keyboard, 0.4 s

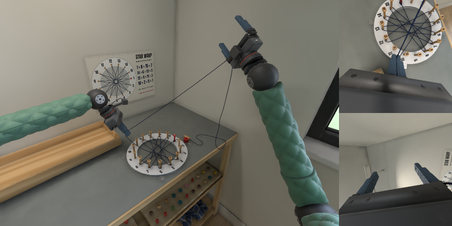R 222 23 661, -35 -57 74, -24 82 52, 100. L -202 452 644, 49 87 6, 12 0 -99, 0. Base. Head -6 28. Camera 549, 0 47 88, 100 0 0

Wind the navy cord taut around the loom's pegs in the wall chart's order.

R> d8 w7 L> d18 f21 w34 q1
